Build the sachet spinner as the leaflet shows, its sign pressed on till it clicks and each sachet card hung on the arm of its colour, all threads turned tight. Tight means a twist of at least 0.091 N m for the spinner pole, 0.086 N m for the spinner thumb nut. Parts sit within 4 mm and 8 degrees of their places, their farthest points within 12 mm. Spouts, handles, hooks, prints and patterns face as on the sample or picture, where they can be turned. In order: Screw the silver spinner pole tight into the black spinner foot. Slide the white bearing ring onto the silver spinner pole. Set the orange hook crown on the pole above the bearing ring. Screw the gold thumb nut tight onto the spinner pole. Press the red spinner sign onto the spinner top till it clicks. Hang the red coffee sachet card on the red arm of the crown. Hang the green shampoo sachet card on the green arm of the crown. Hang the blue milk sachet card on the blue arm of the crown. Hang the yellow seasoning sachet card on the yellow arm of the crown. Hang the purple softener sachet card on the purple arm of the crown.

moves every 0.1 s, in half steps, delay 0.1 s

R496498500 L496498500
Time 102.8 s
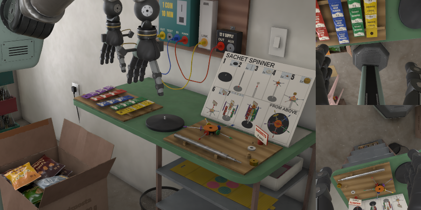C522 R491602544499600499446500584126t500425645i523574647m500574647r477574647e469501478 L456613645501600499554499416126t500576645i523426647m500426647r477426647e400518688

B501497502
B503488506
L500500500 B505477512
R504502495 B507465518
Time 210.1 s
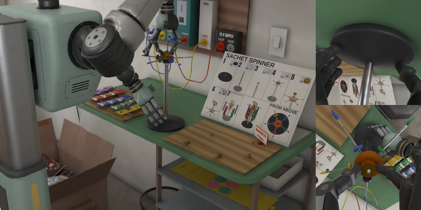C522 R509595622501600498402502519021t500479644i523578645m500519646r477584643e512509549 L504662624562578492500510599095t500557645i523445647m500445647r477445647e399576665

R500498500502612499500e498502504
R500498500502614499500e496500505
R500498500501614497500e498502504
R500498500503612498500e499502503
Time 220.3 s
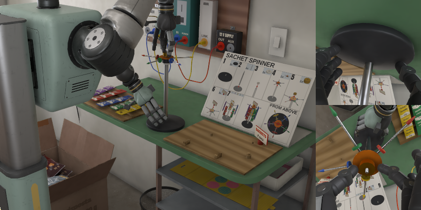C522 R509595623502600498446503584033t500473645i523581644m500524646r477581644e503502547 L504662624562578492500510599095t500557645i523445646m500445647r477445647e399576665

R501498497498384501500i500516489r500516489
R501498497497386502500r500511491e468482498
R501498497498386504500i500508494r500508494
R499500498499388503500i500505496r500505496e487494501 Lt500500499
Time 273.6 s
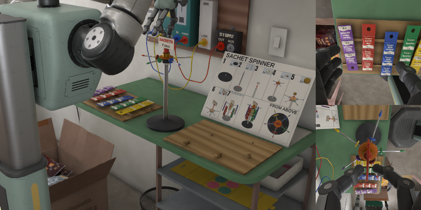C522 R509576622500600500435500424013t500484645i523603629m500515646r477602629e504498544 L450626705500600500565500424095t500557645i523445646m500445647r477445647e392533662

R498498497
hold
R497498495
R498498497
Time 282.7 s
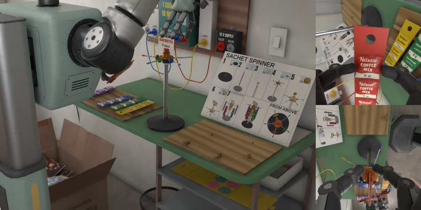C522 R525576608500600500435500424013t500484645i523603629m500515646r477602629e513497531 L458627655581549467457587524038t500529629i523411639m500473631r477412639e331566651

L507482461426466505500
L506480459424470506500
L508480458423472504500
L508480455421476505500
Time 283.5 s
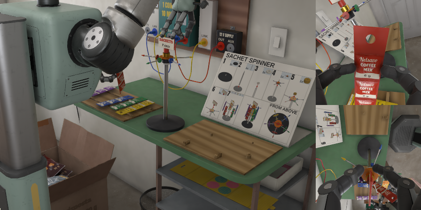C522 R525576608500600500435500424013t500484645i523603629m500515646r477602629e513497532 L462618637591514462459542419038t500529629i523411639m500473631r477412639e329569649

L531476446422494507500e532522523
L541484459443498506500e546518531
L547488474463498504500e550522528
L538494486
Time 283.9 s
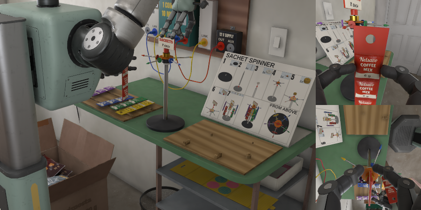C522 R525576608500600500435500424013t500484645i523603629m500515646r477602629e513497532 L470614628592501461461501408038t500529629i523411639m500473631r477412639e337573654

L524498493496500500500
L510498497
L502498496
hold
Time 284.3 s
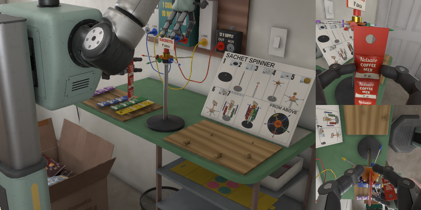C522 R525576608500600500435500424013t500484645i523603629m500515646r477602629e513497531 L474614628592500461461499408038t500529629i523411639m500473631r477412639e340575656

hold
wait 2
L505498504
L511496514502504499500
L521494527502508499500
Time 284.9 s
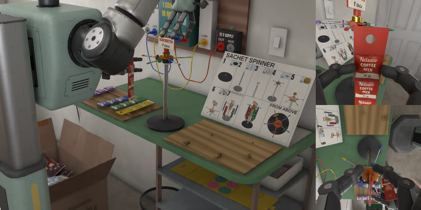C522 R525576608500600500435500424013t500484645i523603629m500515646r477602629e513497531 L474613629592500461461499408038t500529629i523411639m500473631r477412639e341575656

L532496537502508499500
L540496532503508501500
L541496517503506501500
L537496499
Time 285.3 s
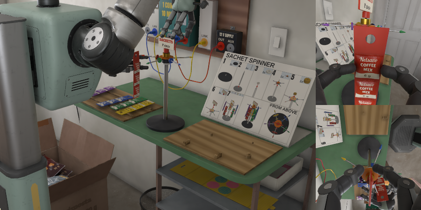C522 R525576608500600500435500424013t500484645i523603629m500515646r477602629e513497532 L482613636589500455455500411038t500529629i523411639m500473631r477412639e349576660

L531496486
L529498478500500500500
L529500478
L530502480
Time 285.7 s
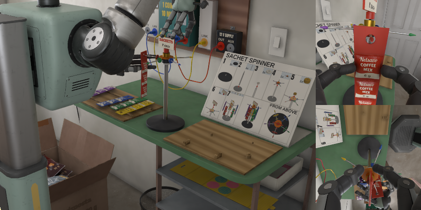C522 R525576608500600500435500424013t500484645i523603629m500515646r477602629e513497531 L489612633589500454454501411038t500529629i523411639m500473631r477412639e355579662

L529504483
L521504485e526502508
L510502489
L504500495
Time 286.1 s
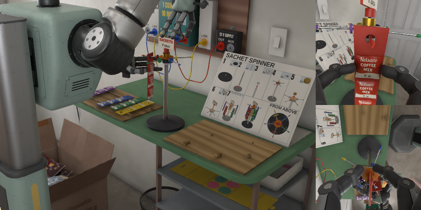C522 R525576608500600500435500424013t500484645i523603629m500515646r477602629e513497531 L494614630589500454454500411038t500529629i523411639m500473631r477412639e360579663

hold
L500498496
hold
hold
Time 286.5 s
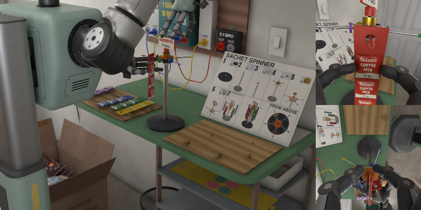C522 R525576608500600500435500424013t500484645i523603629m500515646r477602629e513497531 L494614630589500454454500411038t500529629i523411639m500473631r477412639e360580663

L501498497
L499498498
L497498499
L495498499
L493498500
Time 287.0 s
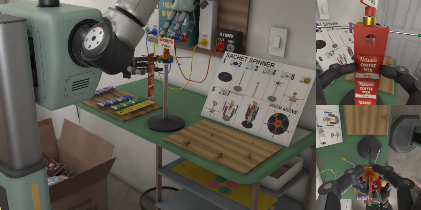C522 R525576608500600500435500424013t500484645i523603629m500515646r477602629e513497531 L494614631589500454454500411038t500529629i523411639m500473631r477412639e359580663

hold
hold
hold
R500510493500504500500 Lt500498499m500503499
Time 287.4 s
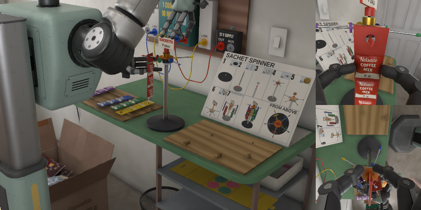C522 R525576608500600500435500424013t500484645i523603629m500515646r477602629e513497531 L493614631589500454454500411038t500529629i523411639m500473631r477412639e359579663

R498526489500508500500 L499498498t500499500m500501500
R497550483502516499500 Lt500501500m500499500
R496568477502524499500 L499498498
R485568472500536500500 L493500500t500502500m500498500
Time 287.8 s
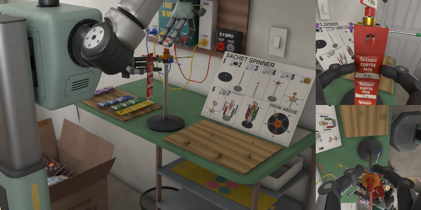C522 R524586606500600500427500432013t500484645i523603629m500515646r477602629e520501529 L493614631589500454454500411039t500529629i523411639m500472631r477412639e359579663

R477560469500546500500 L483498503t500502500m500498500
R479548477500534500500 L467498511t500505501i500494496m500495501r500494496
R487542487501516502500e517520501 L453498519503500498500i500490493r500491494
R495530496 L446500527519502496500i500490492r500489492
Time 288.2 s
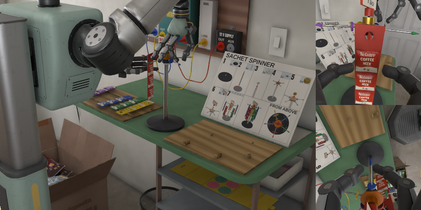C522 R520598601500600500413500451013t500484645i523603629m500515646r477602629e527507528 L487614634589500455455502411047t500532630i523406636m500468632r477407636e353578661

R501518497 L448502529536502495500i500492494m500499500r500491494
R502508496500500500500 L460506526557504489500i500495496
L472510524572508487500r500497497
L481510523578512486500r500499499
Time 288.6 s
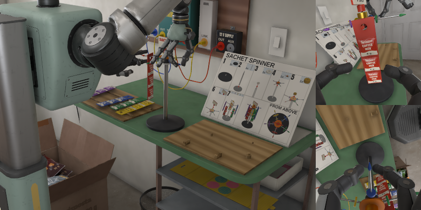C522 R520600601500600500412500452013t500484645i523603629m500515646r477602629e528508528 L477616640588512454454539421049t500534630i523399630m500467632r477399630e344572658

L486510523578514486500i500498498
L487510522578518486500
L492510521576520487500e502476503
L493512520574524488500e511476507
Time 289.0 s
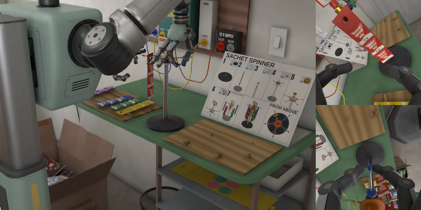C522 R520600601500600500412500452013t500484645i523603629m500515646r477602629e528508528 L474619646585530456453580463049t500534630i523399631m500467632r477398629e343567658

L497510518574528488500
L499510517574530488500
L498512515573532489500
L499512514571536490500
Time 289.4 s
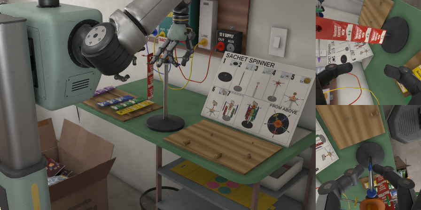C522 R520600601500600500412500452013t500484645i523603629m500515646r477602629e528508528 L474622650579546459459589521049t500534630i523399631m500467632r477398629e345564659

L500510516571540490500
L500510516568544492500
L502512515566546493500
L502512515566548493500e540468513
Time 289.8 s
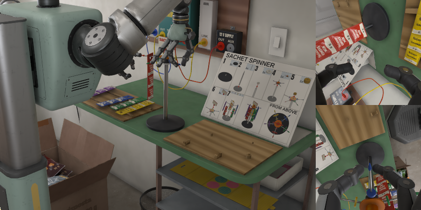C522 R520600601500600500412500452013t500484645i523603629m500515646r477602629e528508528 L474625655570562463480566573049t500534630i523399631m500467632r477398629e351560662

L502510515563550492500e538468512
L502508515560554495500
L502512515557556498500
L503510517556558499500
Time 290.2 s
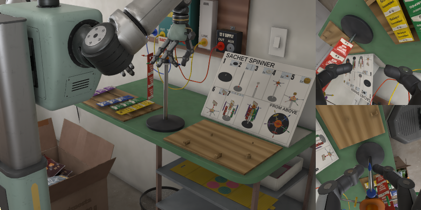C522 R520600601500600500412500452013t500484645i523603629m500515646r477602629e528508528 L474628659559575469517526595049t500534630i523399631m500467632r477398629e359554664

L504510514553560499500
L502512515551562500500
L502512515549564501500e556462504
L502512515546566503500e561458501
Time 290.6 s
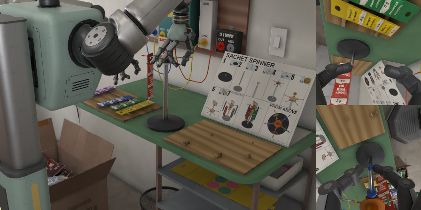C522 R520600601500600500412500452013t500484645i523603629m500515646r477602629e528508528 L474632663546585476560490580049t500534630i523399631m500467632r477398629e370547666

L502512515543568505500e559476502
L502512515539568507500e561486501
L503514517536570506500e562482498
L504514519535572507500e563490497
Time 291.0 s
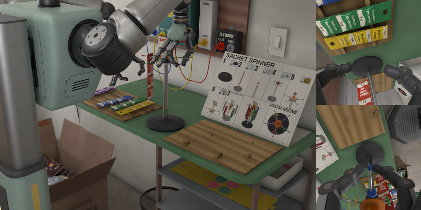C522 R520600601500600500412500452013t500484645i523603629m500515646r477602629e528508528 L475635667532593483591475534049t500534630i523399631m500467632r477398629e382542665

L503514517534574510500e567490495
L503516517531574512500e566492493
L502518520526576512500e568500492
L503522521521576515500e569510491
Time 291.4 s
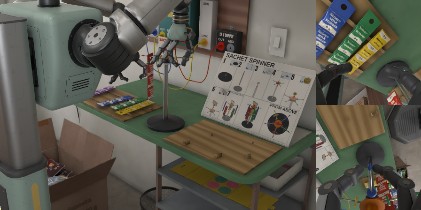C522 R520600601500600500412500452013t500484645i523603629m500515646r477602629e528508528 L475639672516598491595482474049t500534630i523399631m500467632r477398629e395540664

L503522521519576516500e572508487
L502526520516570516500e563514488
R498498497 L501528518513560513500e560516487
L499526510506538510500e542518491
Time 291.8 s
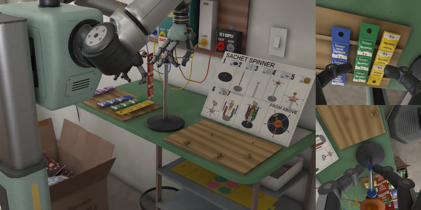C522 R520600601500600500412500452013t500484645i523603629m500515646r477602629e528508528 L476646677502600499570498428049t500534630i523399631m500467632r477398629e408543662

L498520501e520520498
L499510498e507514500
Le503508501
L499498498502500499500
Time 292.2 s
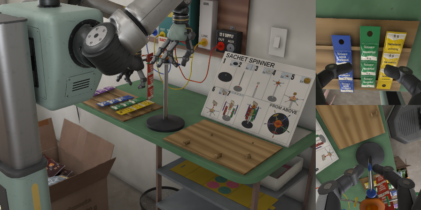C522 R520600601500600500412500452013t500484645i523603629m500515646r477602629e528508528 L476649677500600499566500424049t500534630i523399631m500467632r477398629e410545662

hold
hold
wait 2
R498498497500502500500
hold
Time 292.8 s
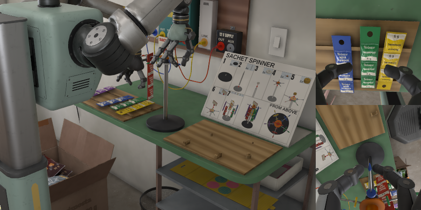C522 R520600601500600500412500452013t500484645i523603629m500515646r477602629e528508528 L476649677500600500565500424049t500534630i523399631m500467632r477398629e410545662

R495500496500504500500
R495500496500506500500
R494498494500506500500
R491498493500508500500
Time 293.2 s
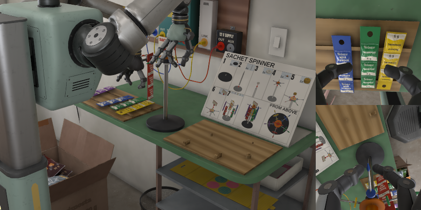C522 R520600601500600500411500455013t500484645i523603629m500515646r477602629e528508528 L476649677500600500565500424049t500534630i523399631m500467632r477398629e410545662

R490498495500512500500
R489498493500514500500
R489498493500514500500
R486500492502516499500t500501500
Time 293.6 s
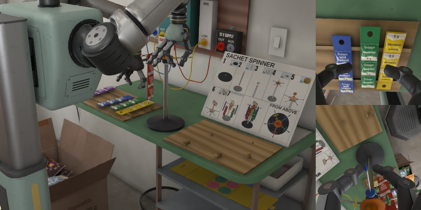C522 R518600600500600500407500463013t500484645i523603629m500515646r477602629e529509527 L476649677500600500565500424049t500534630i523399631m500467632r477398629e410545662

R484500493502520499500
R481498492500520500500
R481498492500522500500
R480500493500522500500
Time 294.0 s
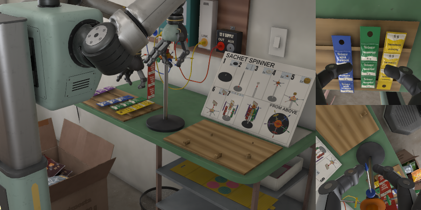C522 R514600599501600500403501477013t500484645i523603629m500515646r477602629e529509527 L476649677500600500565500424049t500534630i523399631m500467632r477398629e410545662

R481500495501522502500
R479498496501522502500
R479498496500524500500
R479498496500524500500
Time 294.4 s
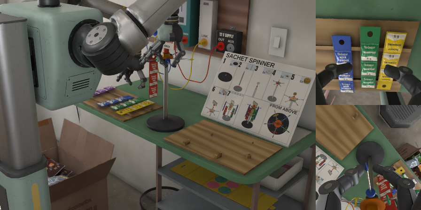C522 R510600598500600500400500495012t500484645i523603629m500515646r477602629e530510528 L476649677500600500565500424049t500534630i523399631m500467632r477398629e410545662

R480498498500524500500
R480500498500522500500e493498511
R479500501500522500500e486490508
R479498501500522500500e484486508
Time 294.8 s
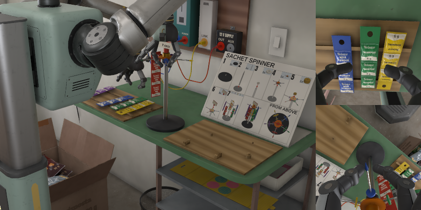C522 R506600598500600500401500512012t500484645i523603629m500515646r477602629e528509529 L476649677500600500565500424049t500534630i523399631m500467632r477398629e410545662

R479498501500524500500e487490510
R480498502501524502500e495500510
R481500504501522502500
R481500504500522500500
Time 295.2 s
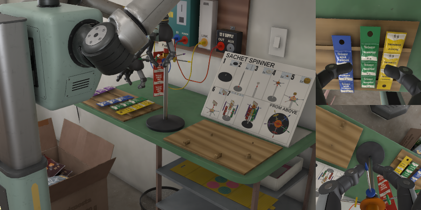C522 R502600600500600500405500530012t500484645i523603629m500515646r477602629e526508531 L475649677500600500565500424049t500534630i523399631m500467632r477398629e410545662

R481498504500522500500
R481498504500524500500
R483498506500524500500
R483500506500522500500
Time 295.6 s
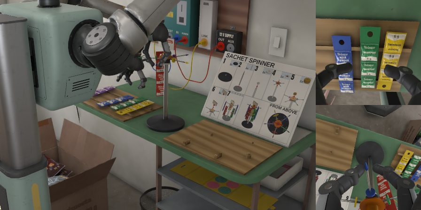C522 R498600601500600500412500547012t500484645i523603629m500515646r477602629e525509534 L476649677500600500565500424049t500534630i523399631m500467632r477398629e410545662

R484500508501522502500 L499498498
R485498507501520502500
R487498505500520500500
R487498505502518499500
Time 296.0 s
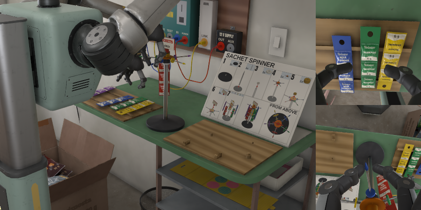C522 R494600603500600500420500560012t500484645i523603629m500515646r477602629e524510537 L476649678500600500565500424049t500534630i523399631m500467632r477398629e410545662

R488498507502516499500
R491500505500514500500e491498512
R492500502500512500500e489494509
R494498501500510500500e490492506
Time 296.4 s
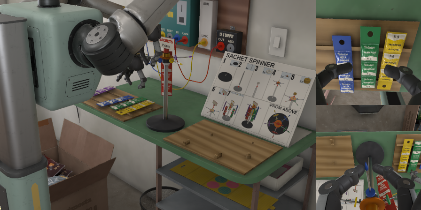C522 R492601605500600500428500570012t500484645i523603629m500515646r477602629e523510539 L475649678500600500565500424049t500534630i523399631m500467632r477398629e410545662

R494498501500506500500e489492504
R497498502500504500500e489492502
R497498499500504500500e494496501
R499498498
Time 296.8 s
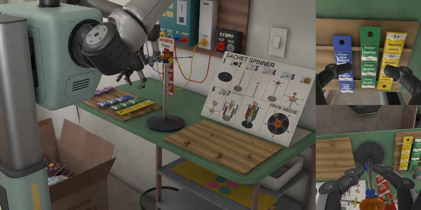C522 R491600606500600499432501573012t500484645i523603629m500515646r477602629e520508539 L475649678500600500565500424049t500534630i523399631m500467632r477398629e410545662

hold
hold
hold
L497512495
L496528493503496501500
